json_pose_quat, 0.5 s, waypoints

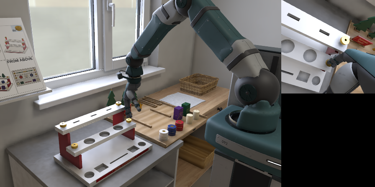R 37 -495 975, 19 57 -80, -25 -76 -60, 96, tips 15 -12 123, 24 104 125, 6 107 125. Base. Camera 763 197 1439, -70 -63 -35, -68 73 3
{"arm": {"position": [0.037, -0.495, 0.975], "rotation": [0.311, -0.937, 0.153, -0.051], "gripper": 0.096, "thumb": [0.015, -0.012, 0.123], "index": [0.024, 0.104, 0.125], "middle": [0.006, 0.107, 0.125]}, "base": [0.000, 0.000, 0.000]}

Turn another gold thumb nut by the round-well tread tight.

{"arm": {"position": [-0.009, -0.507, 0.972], "rotation": [0.289, -0.872, -0.375, 0.125], "thumb": [0.015, -0.012, 0.124], "index": [0.024, 0.106, 0.125], "middle": [0.007, 0.107, 0.125]}}
